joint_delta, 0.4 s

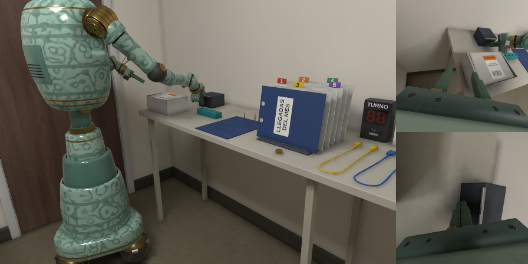R joints 38 20 -29 52 49 -44 94, 645 -277 36, 64 15 -75, 73 17 66, 0. L joints 57 44 -87 112 26 -42 -107, 487 72 167, 62 -53 -58, -59 -80 12, 45. Torso joints 421. Base. Camera -738 -1375 437, 73 60 -32, 62 -78 -5

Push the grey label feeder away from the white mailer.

R496497501495484514506505 L500500500499500501500500
